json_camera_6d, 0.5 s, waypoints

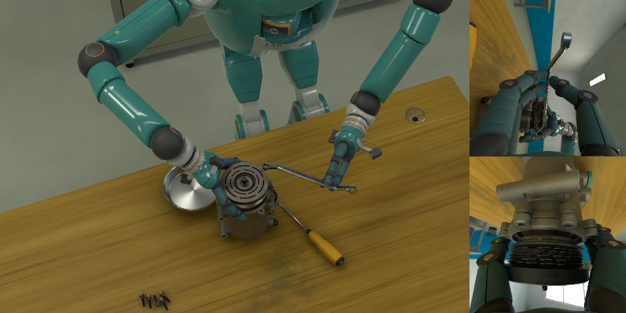R 18 84 1838, 71 48 52, 9 -79 61, 122, tips 0 -69 147, 12 73 147, -12 67 149. L 215 58 1790, -43 79 -44, -5 -51 -86, 1, tips 0 10 145, 12 -8 147, -12 -9 147. Camera 1729, -4 -55 -83
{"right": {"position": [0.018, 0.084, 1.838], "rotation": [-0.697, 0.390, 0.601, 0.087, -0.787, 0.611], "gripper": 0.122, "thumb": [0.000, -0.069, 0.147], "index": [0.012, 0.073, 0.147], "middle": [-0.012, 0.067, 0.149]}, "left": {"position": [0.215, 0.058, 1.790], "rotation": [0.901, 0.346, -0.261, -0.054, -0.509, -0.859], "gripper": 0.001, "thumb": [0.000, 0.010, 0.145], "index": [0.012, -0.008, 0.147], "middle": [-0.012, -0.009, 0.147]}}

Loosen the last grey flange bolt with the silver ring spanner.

{"right": {"position": [0.018, 0.085, 1.840], "rotation": [-0.696, 0.381, 0.609, 0.094, -0.792, 0.603], "gripper": 0.118, "thumb": [0.000, -0.068, 0.146], "index": [0.012, 0.069, 0.148], "middle": [-0.012, 0.069, 0.148]}, "left": {"position": [0.212, 0.060, 1.790], "rotation": [0.902, 0.346, -0.260, -0.052, -0.510, -0.859], "gripper": 0.000, "thumb": [0.000, -0.009, 0.136], "index": [0.012, 0.007, 0.140], "middle": [-0.012, 0.009, 0.138]}}
